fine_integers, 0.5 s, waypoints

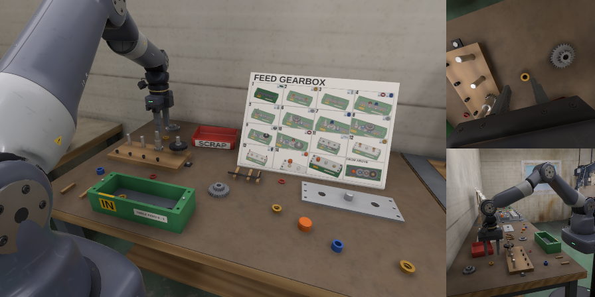R 656 147 65, 0 0 -100, 100 1 0, 43. Base. Camera -19 -273 394, 85 24 -48, 28 -96 2
65619,14689,6536,-22104,-22308,29,4327,0,0,0

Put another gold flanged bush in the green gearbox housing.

67005,14554,3984,-22123,-22351,21,4327,26,8,-2
